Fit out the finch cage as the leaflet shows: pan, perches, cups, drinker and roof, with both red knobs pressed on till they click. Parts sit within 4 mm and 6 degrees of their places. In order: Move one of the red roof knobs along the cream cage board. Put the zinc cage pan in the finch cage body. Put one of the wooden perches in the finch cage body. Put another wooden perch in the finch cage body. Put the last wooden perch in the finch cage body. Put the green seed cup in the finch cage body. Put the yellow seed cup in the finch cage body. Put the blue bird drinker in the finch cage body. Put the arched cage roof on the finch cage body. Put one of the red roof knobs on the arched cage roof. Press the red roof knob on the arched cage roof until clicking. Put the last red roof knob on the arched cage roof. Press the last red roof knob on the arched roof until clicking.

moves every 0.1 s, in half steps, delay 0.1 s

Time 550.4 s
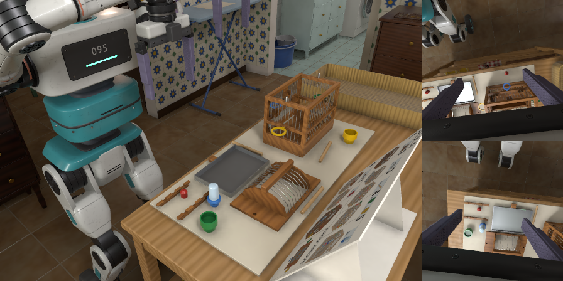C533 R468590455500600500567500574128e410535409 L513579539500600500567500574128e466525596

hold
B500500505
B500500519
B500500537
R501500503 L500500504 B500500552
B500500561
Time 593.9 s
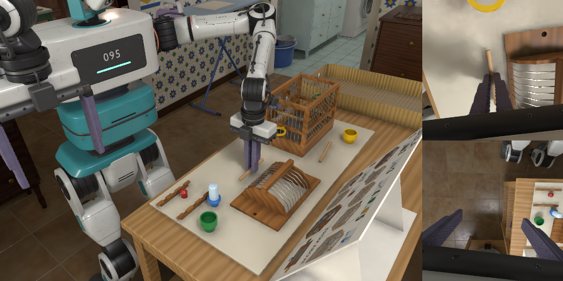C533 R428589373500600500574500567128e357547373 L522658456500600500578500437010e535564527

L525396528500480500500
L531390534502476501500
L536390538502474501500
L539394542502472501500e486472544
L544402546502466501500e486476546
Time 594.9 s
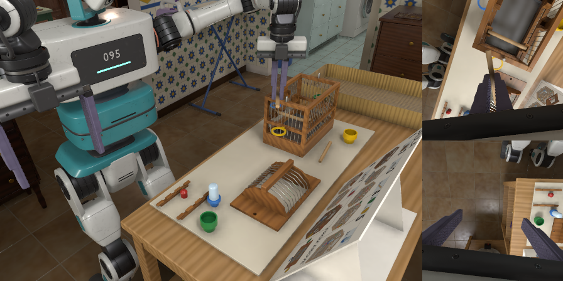C533 R428589373500600500574500567128e357547373 L546610482499600499600501495010e528557555

L583500588503436499500
L584510590501438498500
L582518590501438498500
L578522584501440498500
L569524574503448499500
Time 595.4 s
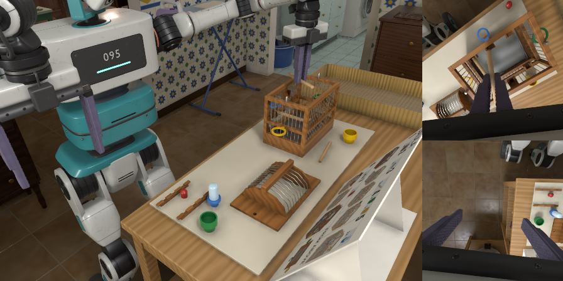C533 R428589374500600500574500567128e357547373 L568611506499600499585501552010e525564565

L559522561503456499500
L544518542501468498500e496496505
L526512526501482498500e496494505
L511504511501492498500e499500502
hold
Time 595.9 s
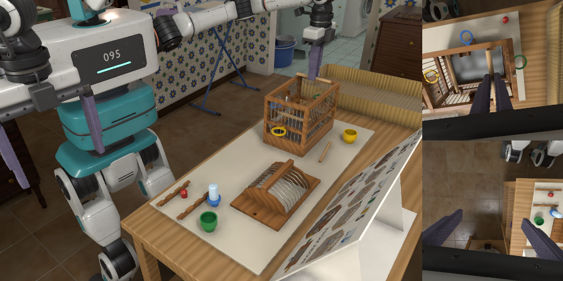C533 R428589374500600500574500567128e357547373 L580616519499600499565501576010e524565566

hold
L500500500
L500502500
L500508500
L499518497501500498500
L498542499
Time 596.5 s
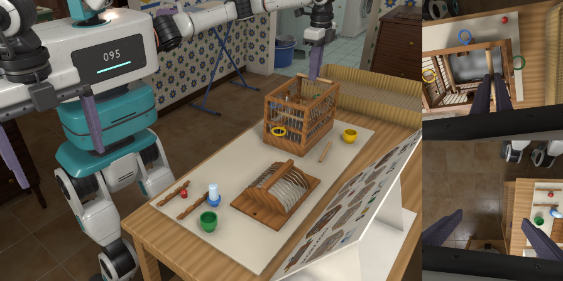C533 R428589373500600500574500567128e357547373 L580618519500600500565500576010e524565566

L500564500
L502572501
L500568500
L500554500
L500538500
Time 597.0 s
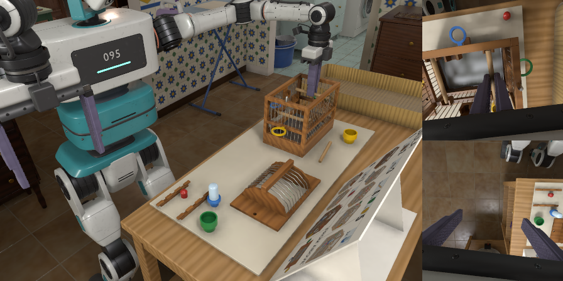C533 R428589373500600500574500567128e357547373 L580634519500600500565500576010e523569568

L500522500
L500512500500500500511
L500506500
hold
hold
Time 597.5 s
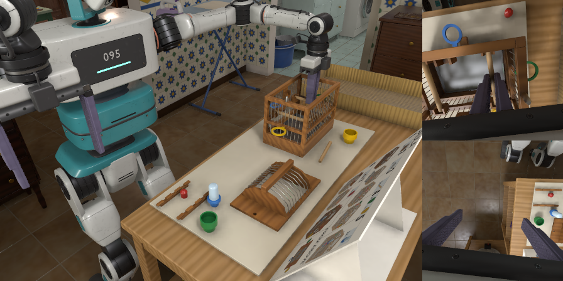C533 R428589373500600500574500567128e357547373 L580639519500600500565500576010e523570568

hold
hold
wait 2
L500482500
L500460500
L501428498
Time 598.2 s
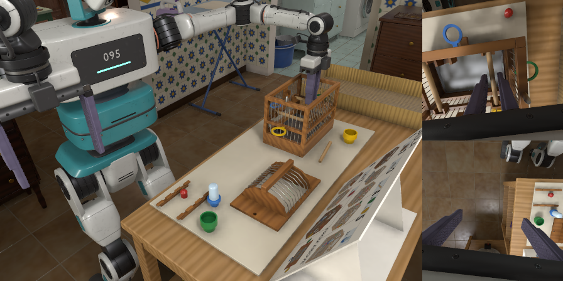C533 R428589373500600500574500567128e357547373 L580634519500600500565500576021e523569568

L500402496500500500540
L502390486502498501540e511460474
L502392473503496503540e517450457
L506404453502494505540e523446438
L507428434504492506540e524444421
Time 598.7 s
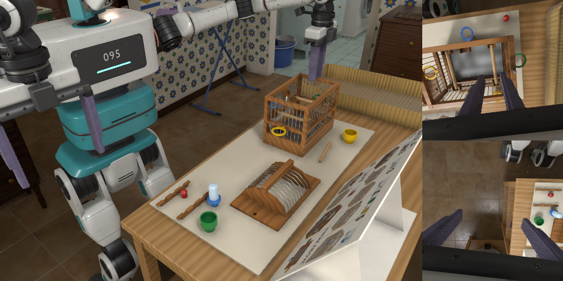C533 R428589374500600500574500567128e357547373 L580609514499600500563500577055e527559559

L510450411506490507540
L510470396508486507540
L511494394508486507540
L512514401506488507534
L511536420504490506500
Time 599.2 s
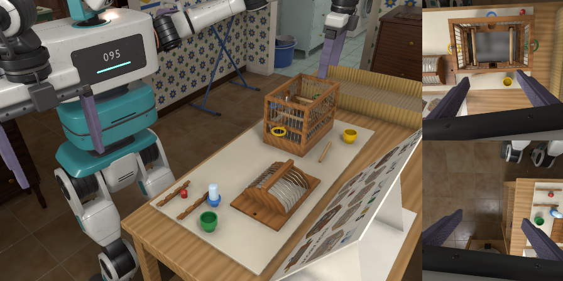C533 R428589373500600500574500567128e357547373 L583601487490599506554500584111e532550527

L506554442503492503500
L505572467
L503586486e510532506
L503596497e511532515
L503598499e508536516
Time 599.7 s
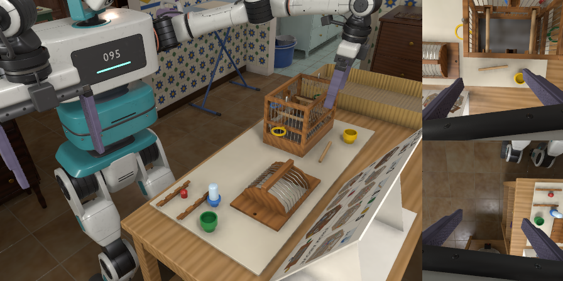C533 R428589374500600500574500567128e357547373 L584619478488599508551499586128e534558520

L500600500e510542513
L500598500e508542507
L502594501e504536502
L500586500
L500566500
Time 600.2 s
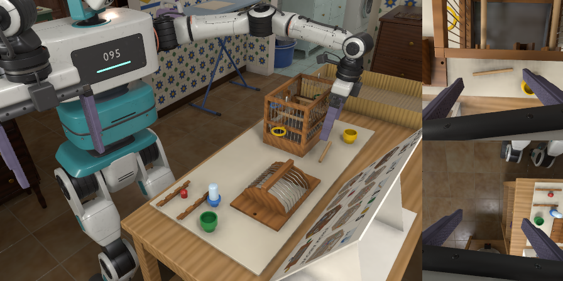C533 R428589374500600500574500567128e357547373 L584645478488599508551499586128e535569520

L500540500
L500518500
hold
hold
hold
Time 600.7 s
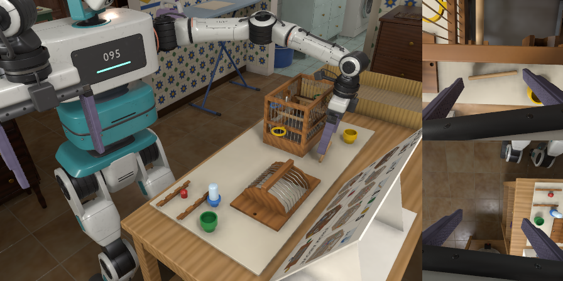C533 R428589373500600500574500567128e357547373 L584653478489599507551500586128e535572520

L500500500499500502500
hold
L500508500
L501518498
L501528498500502500500
L501532498
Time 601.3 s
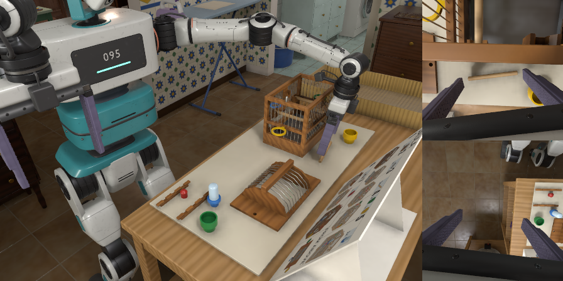C533 R428589374500600500574500567128e357547373 L584656478488599507551500586128e535574519

L503532499
L501526498
L500518500
L500512500
hold
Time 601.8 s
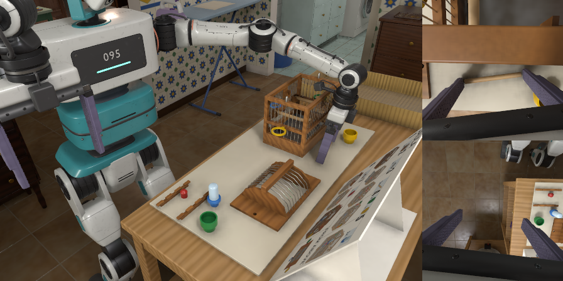C533 R428589373500600500574500567128e357547373 L585663478488599507551500586128e535578517

hold
L500500500500500500493
hold
hold
hold
L500500500500500500493
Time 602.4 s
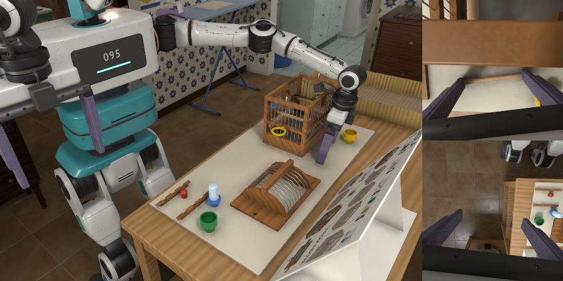C533 R428589373500600500574500567128e357547373 L585663477488599507551500586123e535578517

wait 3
L500482500500504500500
L499460497500510500500
Re500500500 L497428492500518500500e501458509
L492400488500524500500e498442510
L489380485500532500500
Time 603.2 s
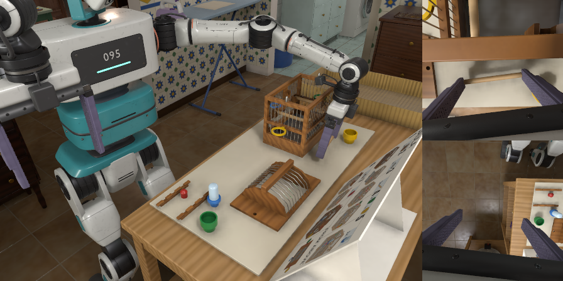C533 R428589374500600500574500567128e357547373 L584652476489599508560500580123e535569519

L488376482502540501500
L487382479502546501500
L486392477502548501500
L484414476500554500500
L483438474499558502500e490466483
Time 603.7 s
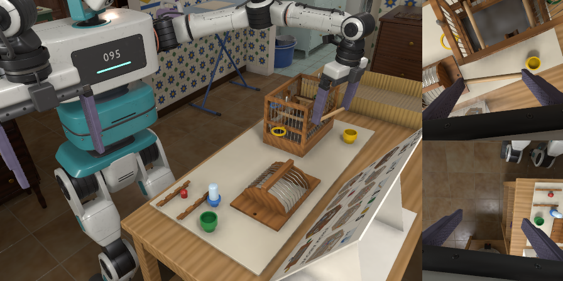C533 R428589373500600500574500567128e357547373 L581620471493599512587500550123e533557517

L482466469500564500500
L483490467500568500500
L482520469500564500500
L483546472500558500500
L486574475500550500500e505520504
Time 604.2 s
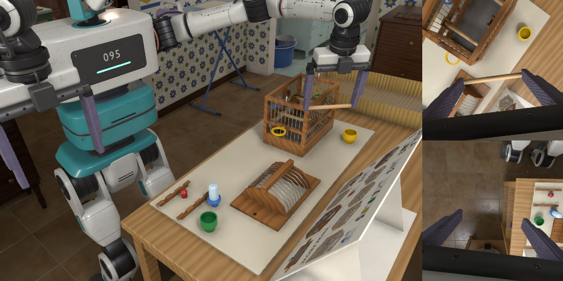C533 R428589373500600500574500567128e357547373 L575619462502599514599500487123e533556515

L489594478499542502500
L490612483499534502500
L491622485498530499500
L493616486498526499500
L494602489498520499500e502538490
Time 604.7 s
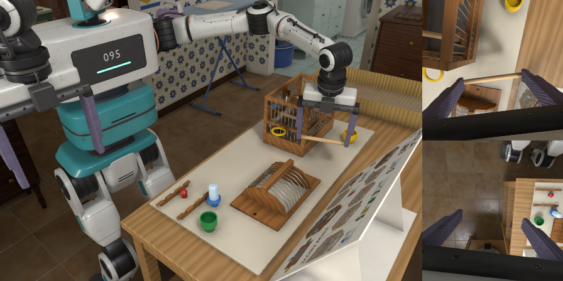C533 R428589373500600500574500567128e357547373 L573645458506599513590500457123e534567514

L497580492498514499500
L498560495498510499500
L499538497500506500500
L498518499500502500510
L500506500
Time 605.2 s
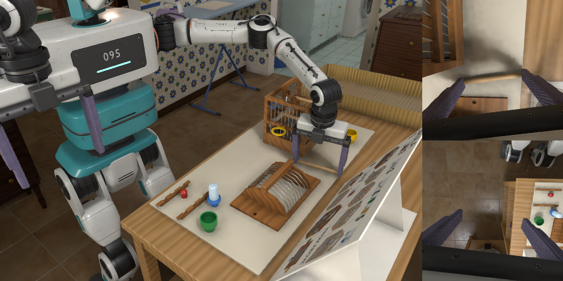C533 R428589373500600500574500567128e357547373 L572663456507599512585500448123e534573512

hold
L500500500
hold
hold
hold
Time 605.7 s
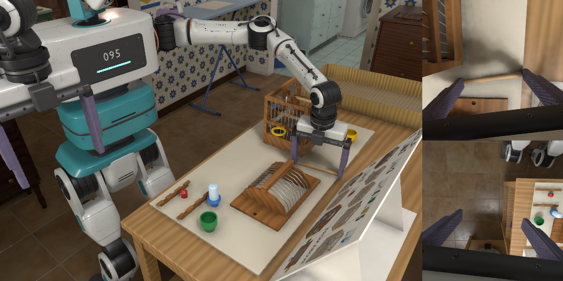C533 R428589373500600500574500567128e357547373 L572663456507599512585500448128e534573512

hold
L500488500500496500500
L500476500500490500460
L498464499498480499460
L498458499498468499460
L499464502496452500500
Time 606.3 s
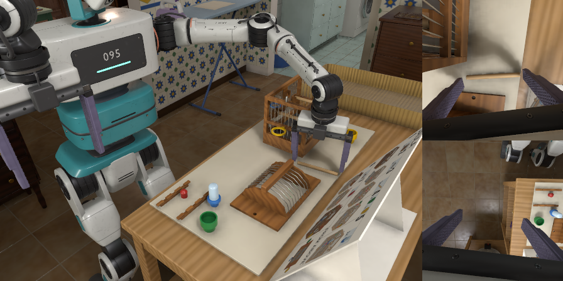C533 R428589373500600500574500567128e357547373 L572656456506599512592499461128e534571513

L500480500495440502500e497486501
L500492500495432502460e497492501
L498498499494430500460
L498500499494428500460
L500502500494428500460
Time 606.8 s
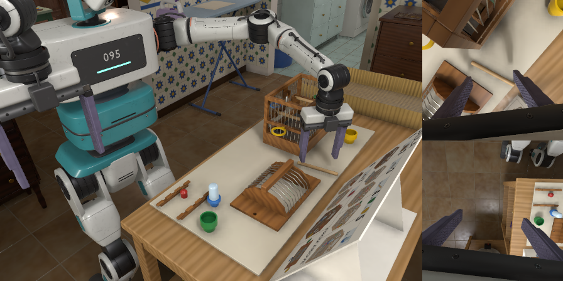C533 R428589374500600500574500567128e357547373 L572653456499600507597499523083e535569514

L502502501494428498460
L500502500495428496467e502492512
L501502498495430496500
L501500498494436498500
L502500501496452498500
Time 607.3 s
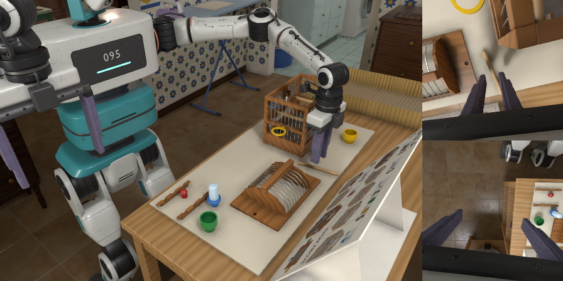C533 R428589373500600500574500567128e357547373 L572654456499600501563499578028e535569518

L501500503498470499500
L500500500498486499500
hold
hold
L500508500
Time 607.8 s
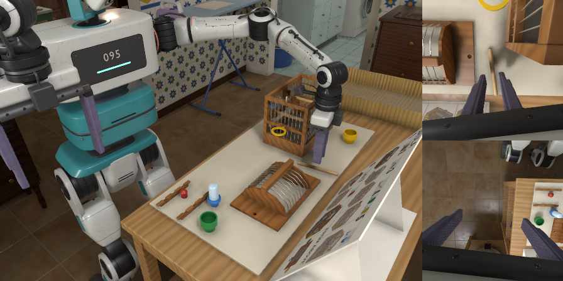C533 R428589373500600500574500567128e357547373 L572654456500600500551500586028e535569519

L502520501
L502534501500502500500
L500542500
L500538500
L500524500501500498472
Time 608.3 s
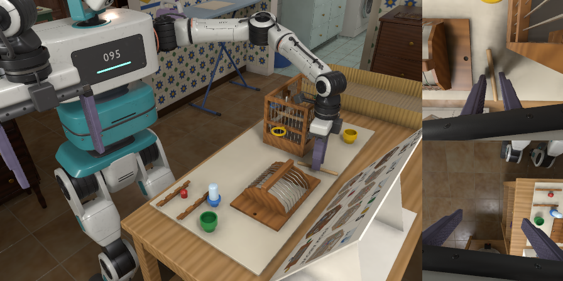C533 R428589373500600500574500567128e357547373 L572662456500600500552500585028e535573518

L500512500
hold
hold
hold
hold
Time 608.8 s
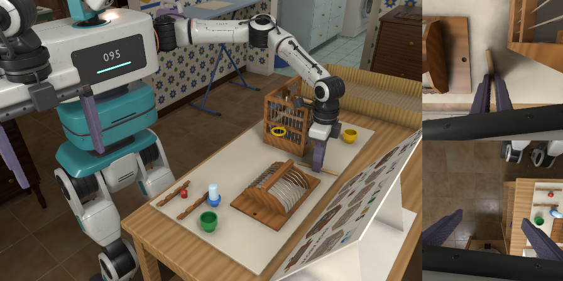C533 R428589373500600500574500567128e357547373 L572664456501600500552499585010e535574517

L500496500
L500484500e498486504
L499466502e500476504
L500434504
L500406506499502502500
L499388508
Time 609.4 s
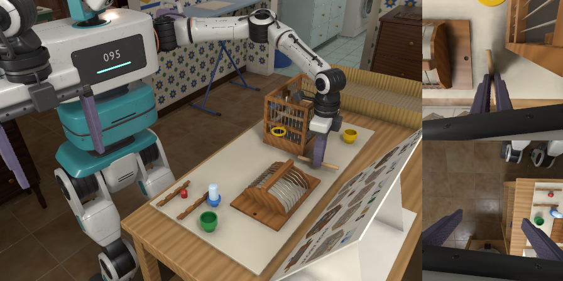C533 R428589373500600500574500567128e357547373 L572653457501600500552500585010e535567521

L497384512e495450517
L498382514
L498384516502502501500
L498392521
L499400530502504501500
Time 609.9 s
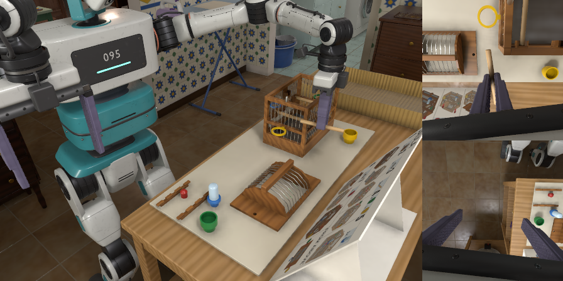C533 R428589373500600500574500567128e357547373 L572621460500600500554500584010e533555526

L497420549500504500500e491470537
L497440566500506500500
L495462587502508501500
L493482601502508501500
L493498607500508500500
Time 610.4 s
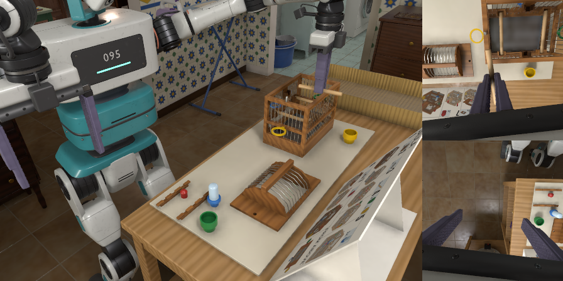C533 R428589373500600500574500567128e357547373 L571604478501600500558500581010e531553543

L495508608500510500500
L496518595502510501500
L496526578501508503500
L495522554
L497516533502502501500
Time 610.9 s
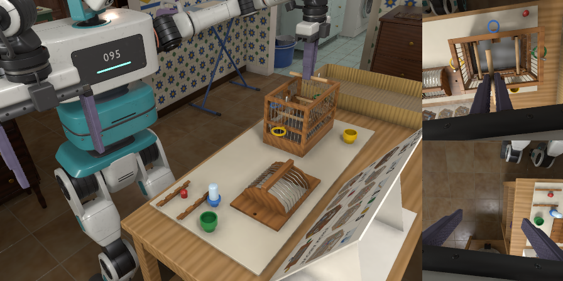C533 R428589373500600500574500567128e357547373 L569608503500600499564501577010e526562562

L498508514
hold
hold
L502504501
L502514501
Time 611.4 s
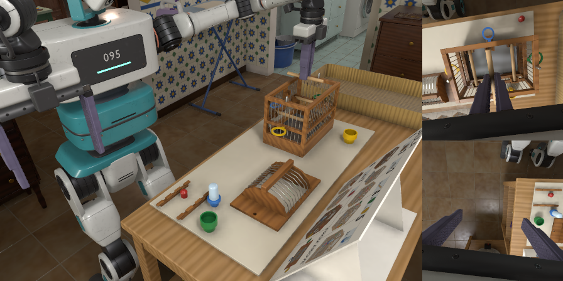C533 R428589373500600500574500567128e357547373 L569610506500600500565500576010e525563563

L501534503
L501552503
L500560500
L500556500e497508507
L500544500e498504506
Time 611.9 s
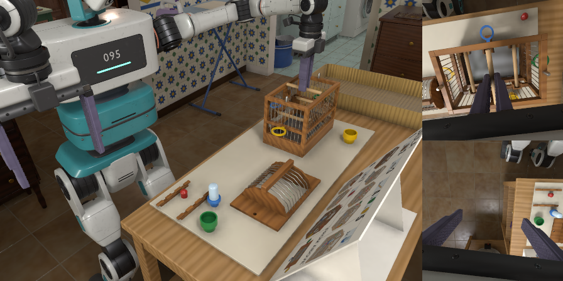C533 R428589374500600500574500567128e357547373 L569623506500600501565500576010e524566566

L500530500e498504504
L500520500
L500512500500500500511
hold
hold
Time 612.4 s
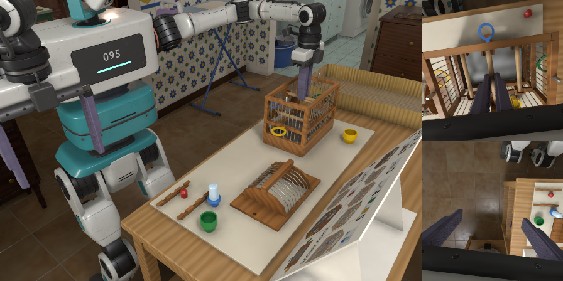C533 R428589373500600500574500567128e357547373 L569628506500600500565500576010e524567566

hold
hold
hold
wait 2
L499484497
L496464494500498500540
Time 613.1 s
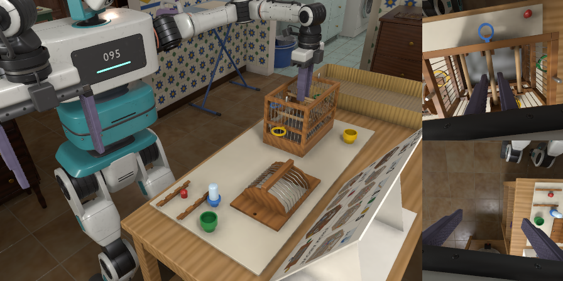C533 R428589373500600500574500567128e357547373 L569628507500600500565500576021e524567566

L489434485498496499540
L480414475500492500540
L467410459500484500540
L456418443500478500534e511456463
L446438431500474500500
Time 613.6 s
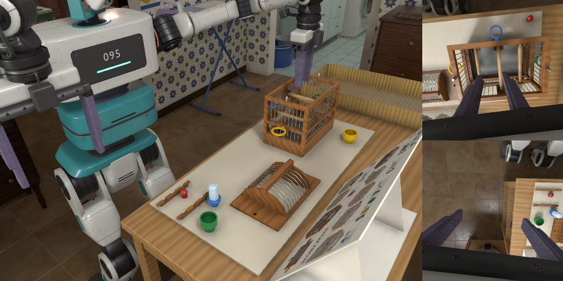C533 R428589374500600500574500567128e357547373 L564608499501600499557500582063e526560560

L437458420500470500500
L430480411499468502500
L428498406499464502500e511464442
L427512403499464502500e509464437
L427522403499464502500e506468431
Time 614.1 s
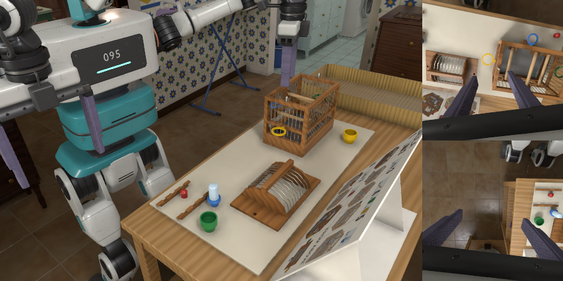C533 R428589374500600500574500567128e357547373 L546601476501600500531500595065e529549545

L428534406499464502500
L428542406497464501500
L428544406498464499500
L430544407498464499500e494486409
L430544407497464501500e488488407
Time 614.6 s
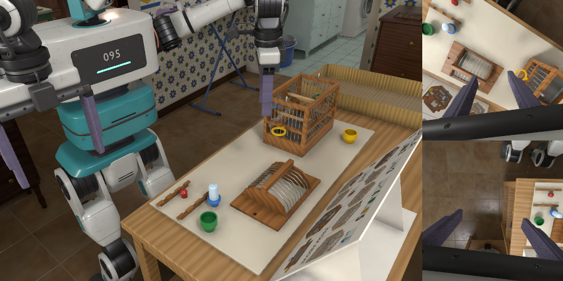C533 R428589374500600500574500567128e357547373 L526610450501600501498499600065e529544522

L430544407497464501500e483494404
L430546407497466501500e478500400
L431546405497466501500e470506399
L431546405497464501500e463510401
L432548407498464499500
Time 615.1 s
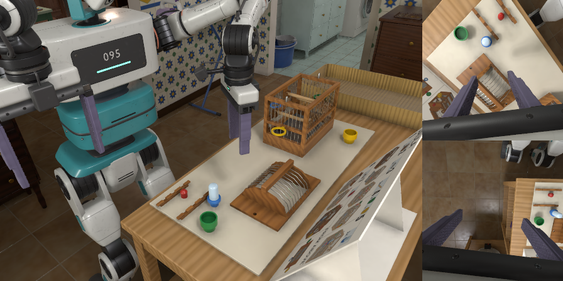C533 R428589373500600500574500567128e357547373 L507623425500600501465499594065e522544494

L436554413498468499500
L444562421497472501500
L457568437497476501500
L468570452496482498500e467536448
L482558469496490498500e479526468
